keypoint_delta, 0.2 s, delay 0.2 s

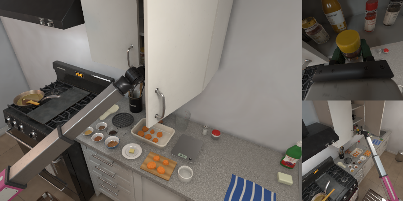R 18 509 1020, 57 17 80, 82 1 -58, 42. Camera 1098, 0 58 81, 100 0 0

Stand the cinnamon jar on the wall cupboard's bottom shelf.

R530499544508499495492499507
